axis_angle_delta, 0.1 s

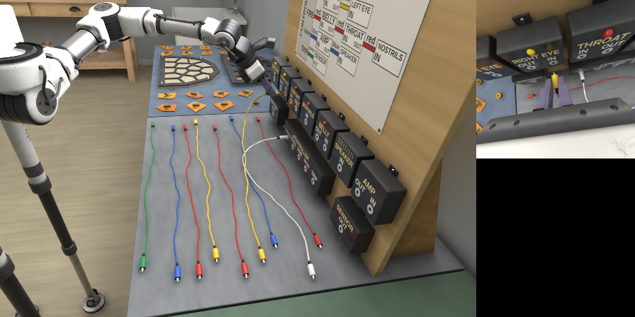R 867 177 180, 64 1 -77, 1 -100 0, 11. Base. Camera 574 -711 574, 18 79 -58, 98 -19 5

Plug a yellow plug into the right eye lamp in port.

position: 0.3 -0.1 0.0; gripper: 0.0
